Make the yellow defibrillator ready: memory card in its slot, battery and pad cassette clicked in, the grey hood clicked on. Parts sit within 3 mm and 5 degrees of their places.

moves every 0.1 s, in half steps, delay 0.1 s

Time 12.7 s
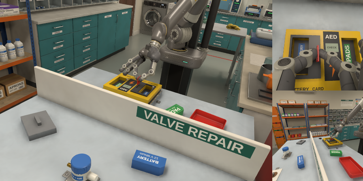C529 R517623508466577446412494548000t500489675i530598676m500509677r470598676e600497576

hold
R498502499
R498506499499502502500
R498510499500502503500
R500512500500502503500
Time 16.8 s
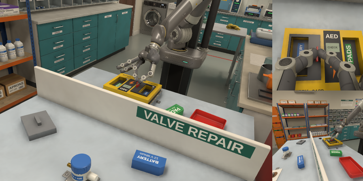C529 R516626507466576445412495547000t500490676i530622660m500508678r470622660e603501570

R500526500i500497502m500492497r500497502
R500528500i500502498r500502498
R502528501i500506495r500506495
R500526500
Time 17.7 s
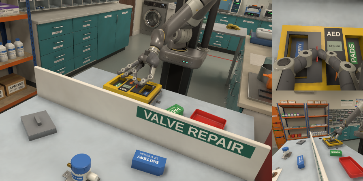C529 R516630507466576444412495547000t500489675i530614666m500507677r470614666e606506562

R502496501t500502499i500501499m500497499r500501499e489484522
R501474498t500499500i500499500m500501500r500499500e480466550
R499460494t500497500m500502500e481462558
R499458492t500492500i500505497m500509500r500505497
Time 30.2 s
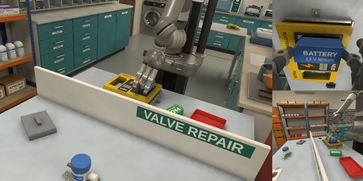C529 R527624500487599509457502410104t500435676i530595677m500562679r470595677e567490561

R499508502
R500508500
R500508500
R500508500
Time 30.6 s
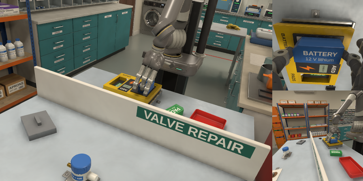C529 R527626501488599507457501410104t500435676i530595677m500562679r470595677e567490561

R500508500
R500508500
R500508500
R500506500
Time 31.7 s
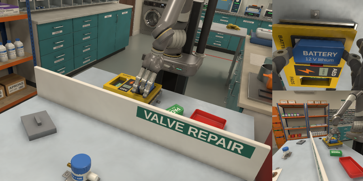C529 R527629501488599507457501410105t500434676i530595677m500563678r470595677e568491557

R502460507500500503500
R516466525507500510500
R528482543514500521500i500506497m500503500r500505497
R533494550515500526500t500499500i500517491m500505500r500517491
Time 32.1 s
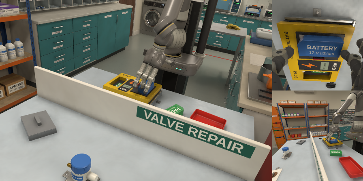C529 R529623503485598509457501410109t500433676i530595676m500565678r470595676e565489566

R532500551515498526500t500497500i500519489r500520489
R525504544514498521500t500496500i500518489r500519488
R517506530511500516500t500496500i500514490m500502500r500513490
R510512517506500509500t500497500i500511491r500509493
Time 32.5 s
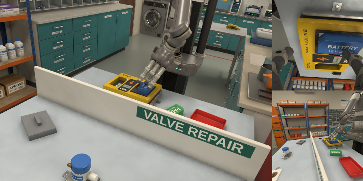C529 R534622514467593518457502410115t500431676i530613667m500569679r470614666e564488571

R504516505503500502500i500507494r500507494
R500520500r500505496
R499524502i500504496m500499500
R498526503i500502498
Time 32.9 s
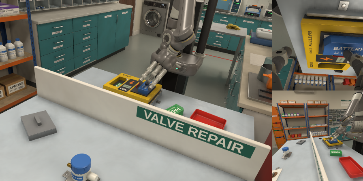C529 R536625516463591519457502410120t500428676i530622659m500571678r470623658e567489568

R499526502t500499500
R500526500i500503497
R499528502
R499526502
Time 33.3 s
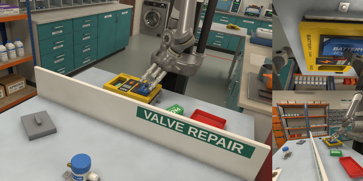C529 R536628516462591518456499410119t500428676i530622659m500571677r470625657e568489566

R499524502m500500503
hold
Rm500500504
hold
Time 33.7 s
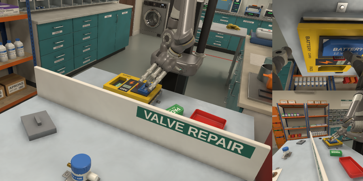C529 R536629516460591515456495411120t500427676i530622659m500570676r470625657e568489566

R497516500e533506452
R497510500e534498451
R497498500m500501503e533488452
R498486503e530478457
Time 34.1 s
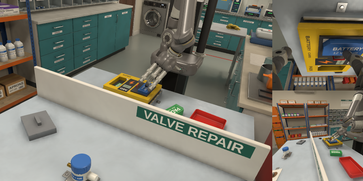C529 R536628516461591515456495410119t500427676i530622659m500569678r470625657e568488566

R497470500m500502501e520468470
R499456502m500500499e506460489
R500448503i500504496m500500498e495456504
R500450500e496456505
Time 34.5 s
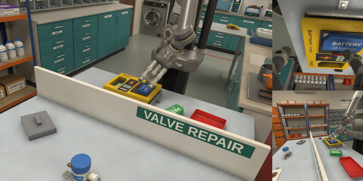C529 R536622516463591520457502410120t500427676i530622660m500571680r470625657e571481562

R500458500e501458498
R500462500e504460495
R500462500e502460497
R500462500e502460497
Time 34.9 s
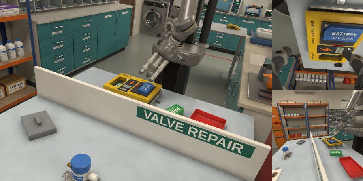C529 R536612516463591521457503410120t500427676i530622659m500571678r470625657e570472563

R500460500e501460498
R500462500e501460498
R500460500e500460500
R500460500e501460498
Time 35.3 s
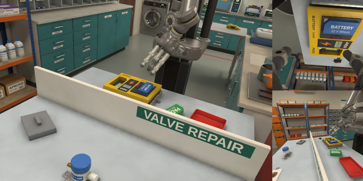C529 R536603516463591521457503410120t500427676i530622659m500571678r470625657e570463563

R500462500e502460497
R500460500e501460498
R500460500e501460498
R500460500e500460500
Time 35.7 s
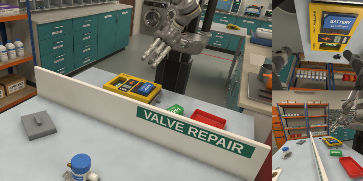C529 R536594516463591521457503410120t500427676i530622659m500571678r470625657e570454563

R500462500e501460498
R500460500e500460500
R500458500e499460502
R500462500e501460498
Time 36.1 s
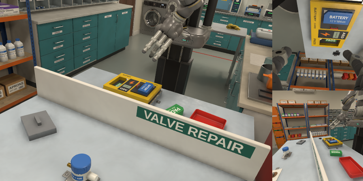C529 R536585516463591521457503410120t500427676i530622659m500571678r470625657e570445563

R500462500e501460498
R500462500e501460498
R498460499e501460498
R499460502e501460498
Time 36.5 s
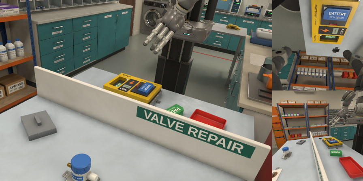C529 R536577516463591521457503410120t500427676i530622659m500571678r470625657e570436563

R500458500e500458500
R500460500e501458498
R500464500e505460494
R500472500e511462486
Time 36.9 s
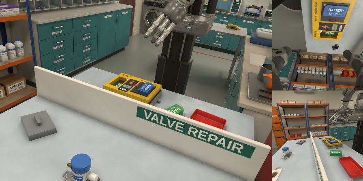C529 R536568516463591521457503410120t500427676i530622659m500571678r470625657e570427563

R500482500e508474489
R500490500e502488497
hold
hold
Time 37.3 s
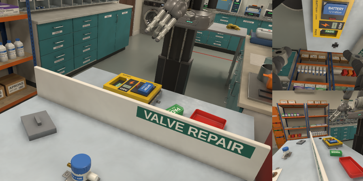C529 R536563516463591521457504410120t500427676i530622659m500571678r470625657e572422560

hold
R500500500
hold
R500508493495506496500t500508500i500503497m500492500
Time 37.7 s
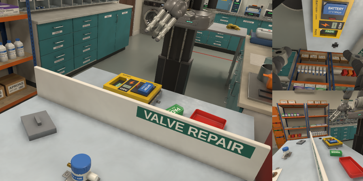C529 R536563516463591521457503410120t500427676i530622659m500571678r470625657e572422561

R504522475487518490500t500512500m500489500
R504536458478526483500m500489500
R503544442468530479500i500503497m500489500
R501544438463530480500t500505500m500488500
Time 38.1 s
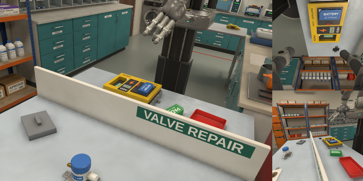C529 R536566512470594518449500414105t500434676i530621660m500563678r470625657e574423556

R500542443463528482500t500504500m500495500
R501540446465526484500t500506500m500495500
R501532456472520487500t500508500m500497500
R502524467479516492500t500499500m500495500
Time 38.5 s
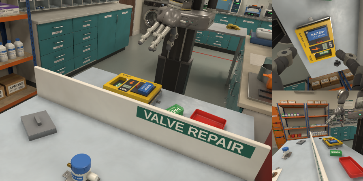C529 R537577499485599499431489429089t500440676i530621661m500553678r470625657e572426547

R503522472482514491500t500498500m500499500
R504522475483514492500t500503500m500499500
R502522474485514494500t500504500
R505520476486514492500
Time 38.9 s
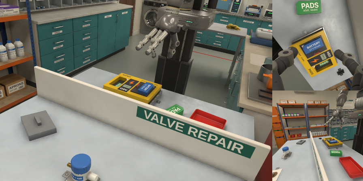C529 R538583490491598484421483442084t500442676i530621661m500550678r470625657e566427541

R506518479486514492500t500504500
R504518481488512493500t500505499i500503497m500490499r500499501
R504518481489512494500t500501500i500504496m500500499r500500499
R506518479489514494500t500501500i500503497m500501500
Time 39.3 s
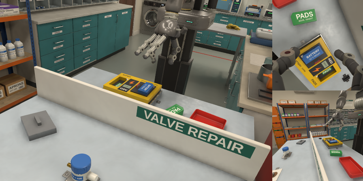C529 R539588485494597476414483452078t500447676i530620661m500548678r470625657e555430538

R507520480490514493500i500503497r500501499
R504520481489514492500r500505496
R509532474484522491500i500503497r500505496
R516546465478534489500i500506495m500501500r500503497e392560467
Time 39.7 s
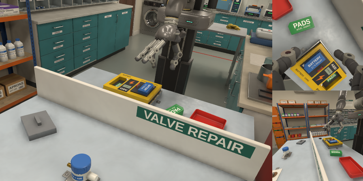C529 R540592481495595469409484463077t500448676i530619662m500549678r470622659e542434535

R524554461475542486500e395580454
R529558464474548485500e412592441
R532560474475552486500r500502498e442598427
R537560480479552492500e471602416
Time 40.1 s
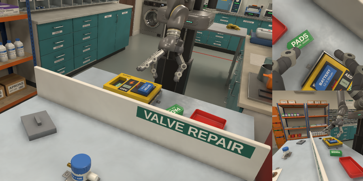C529 R545603473492589456401489495078t500448676i530623658m500549678r470622659e522449525

R539558484484554495500e503600410
R540558487490556497500e537592408
R542558491496556502500e562580411
R540556493502554504500
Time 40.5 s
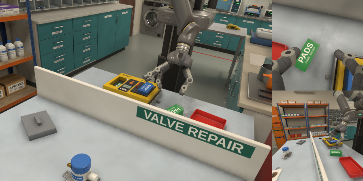C529 R551614469480585451405496531078t500448676i530624657m500549678r470622659e522470506

R536558495505548504500
R529562494506540502500
R520558497504526501500
R508548499502512501500e517550478
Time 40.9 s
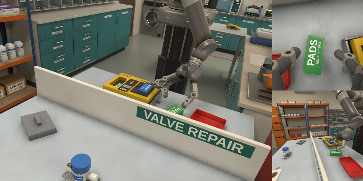C529 R560629467461585466426493567078t500448676i530624657m500549678r470622659e537485493

R503532500502504501500
R502514501
hold
hold
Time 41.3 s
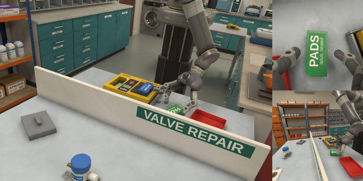C529 R561636467458585469431492571078t500448676i530624657m500549678r470622659e539492489

hold
R498510499t500505500m500495500r500502498
R498520499
R500522500498500499500m500495500
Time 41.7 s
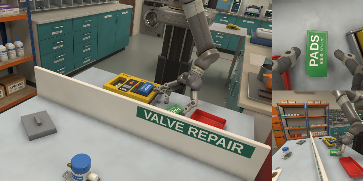C529 R561637467458585469430492571077t500449676i530624657m500549678r470622659e539493489

R500520500t500505500m500495500r500503497
R498518499t500505500m500495500
R500514500t500505500m500495500
Rt500505500m500495500
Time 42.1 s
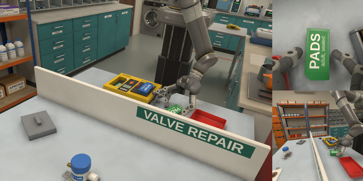C529 R561642467458585468430492571065t500454676i530624657m500543678r470621660e540497488

Rt500505500m500495500
R500500500t500506500m500495500
Rt500506500m500495500
Rt500506500m500499500
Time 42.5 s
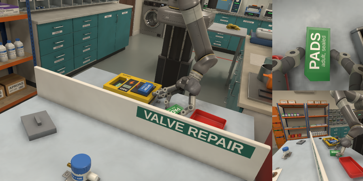C529 R561643467458585468430492571055t500459676i530624657m500538678r470621660e540498488

Rt500506498i500499501m500490498r500502498
Rt500512497i500495504m500480495r500499501
Rt500517495i500491507m500471491r500495504
R500496500i500492507r500493506
R497474500t500518495i500492506m500471491r500492506
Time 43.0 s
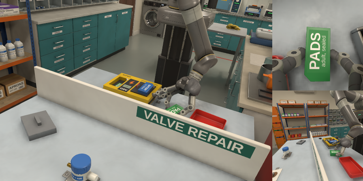C529 R561643467458585468430492571051t500462676i530621660m500536678r470619662e540498488

R492450504501498498500i500492506m500472492r500493505e482454517
R472432514503494500500i500492505r500495504e467432530
R445422524503492502500t500518495i500492505e454418545
R421428536503488502500i500492505e436420559
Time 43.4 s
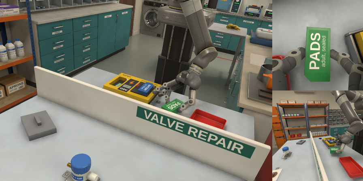C529 R558633468459586468429492570050t500462676i530610668m500536678r470608670e536488491

R402442544502484501500i500492505
R391460548500482500500i500493504r500499500
R389476552500482497500e407458588
R389488554501480496500i500498501r500498501e400470600
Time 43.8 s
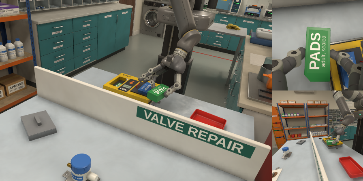C529 R538620477463586465421491561050t500463676i530601674m500536678r470608670e520472506

R388494556499480494500i500498500r500495503
R391500556499482492500r500493504
R394506555500484490500
R396508562500484490500i500497501
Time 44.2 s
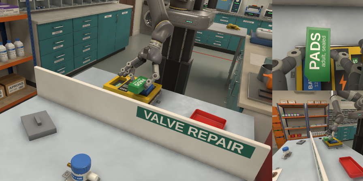C529 R514619488472587460413495549050t500463676i530598675m500536678r470604673e499467529

R403510572500486490500
R424504588500494497500r500498501
R449498594498500506500
R479506584497504510500
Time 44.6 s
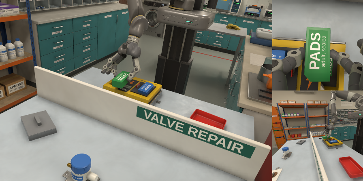C529 R493621504481589458409500541050t500463676i530595676m500536678r470600674e487465555

R497518568495506514500
R501530538497506510500
R501534516
R500522503
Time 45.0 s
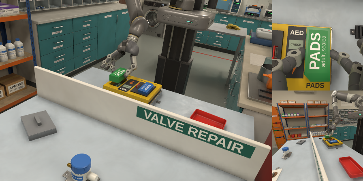C529 R490624519473586456410494543050t500463676i530595676m500536678r470599675e481472567

hold
R502500501
hold
hold
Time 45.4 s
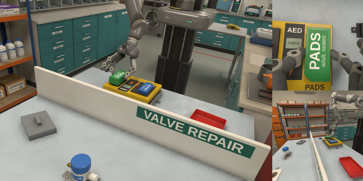C529 R490627520472586457410493544050t500463676i530595676m500536678r470599675e479475566

hold
hold
R501502498
R500506497499500502500
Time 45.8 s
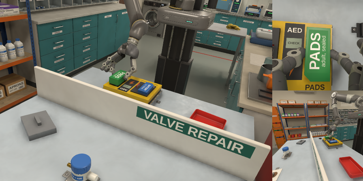C529 R490627520472586457410493544050t500463676i530595676m500536678r470599675e479475566

R498510499
R500510500
R502510501
R500508500
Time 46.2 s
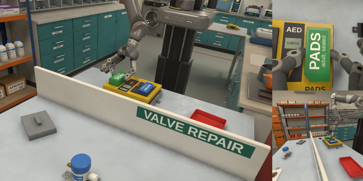C529 R490629519472585456410493544050t500463676i530595676m500536678r470599675e478478566

R498508499
R498510499
hold
R498504496
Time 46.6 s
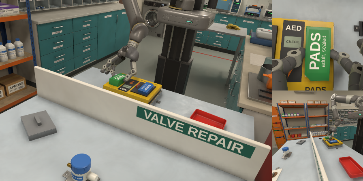C529 R491631520472585456411493544050t500463676i530595676m500536678r470599675e477480566

hold
hold
hold
R498498496501500498500
R500492497505500496500
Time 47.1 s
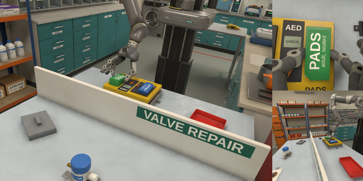C529 R491631520471585456411493544050t500463676i530595676m500536678r470599675e477481566

R500490497508500496500
R500492497508500496500
R498492499508500496500
R498492499508500496500
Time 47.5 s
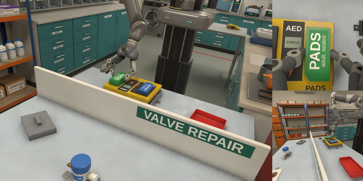C529 R490630519474588461410493544050t500463676i530595676m500536678r470599675e479476563

R500492497508500496500
R500492497508500496500
R500498500
R500506500
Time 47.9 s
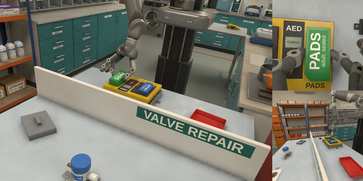C529 R490628519476591466410493544050t500463676i530595676m500536678r470599675e483471558

R500508500
R500508500
R500510500
R500510500
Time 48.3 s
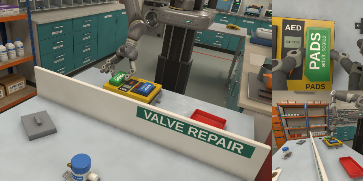C529 R490630519476591466410493544050t500463676i530595676m500536678r470599675e482472557

hold
hold
hold
R500498503497500500500
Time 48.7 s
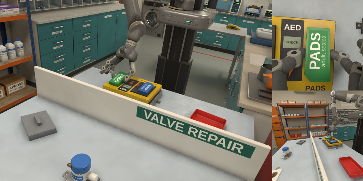C529 R490631519476591466410493543050t500463676i530595676m500536678r470599675e482474557

R500496503496500502500
R502494504493500502500
R503494502492500504500
R502494501491500506500
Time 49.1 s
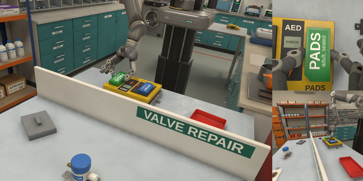C529 R490630519475590463410493543050t500463676i530595676m500536678r470599675e481474559

R502494501492500504500
R502492501492500504500
R502492501492500504500
R502496501492500504500
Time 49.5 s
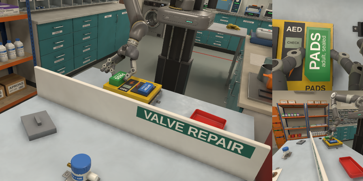C529 R491629519472586457410492544050t500463676i530595676m500536678r470599675e479477564

R499504502
R500508500
R500508500
R502510501
